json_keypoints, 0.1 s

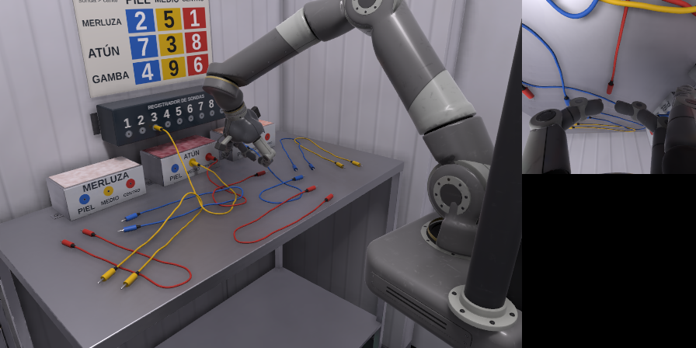R 654 56 52, 12 -44 -89, 99 16 5, 17, tips 0 -21 158, 30 116 164, 0 19 160, -30 125 157. Base. Camera -266 682 475, 76 -52 -39, -58 -82 -2
{"arm": {"points": [640.2, 108.5, 159.0, 636.1, 52.8, 51.2, 672.3, 58.6, 53.1], "thumb": [0.0, -20.9, 157.9], "index": [30.3, 116.0, 164.4], "middle": [0.0, 19.0, 159.8], "ring": [-30.3, 124.5, 156.6]}, "base": [0.0, 0.0, 0.000]}

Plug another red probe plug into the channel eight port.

{"arm": {"points": [647.1, 105.7, 141.2, 641.8, 50.2, 33.3, 678.2, 53.4, 36.1], "thumb": [0.0, -21.7, 158.4], "index": [30.3, 121.6, 159.3], "middle": [0.0, 18.9, 159.7], "ring": [-30.3, 124.4, 156.9]}}
